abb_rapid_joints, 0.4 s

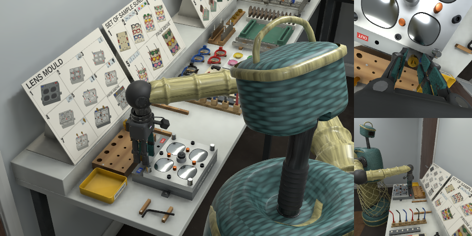R joints 92 29 87 102 -89 -88 -150, 732 4 77, -1 -1 -100, -69 73 0, 35. Torso joints 586. Base. Camera -404 477 1115, 72 -37 -59, -47 -88 -1
MoveAbsJ [92.3,29.0,87.3,102.1,-88.9,-88.3,-150.3], vmax, fine, tool0;
g_MoveTo 35.0;
Set_torso [585.6];
Set_base [0.0,0.0,0.0];

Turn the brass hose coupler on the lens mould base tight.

MoveAbsJ [92.3,29.0,87.3,102.1,-88.8,-88.2,-150.3], vmax, fine, tool0;
g_MoveTo 0.0;
Set_base [0.0,0.1,0.0];
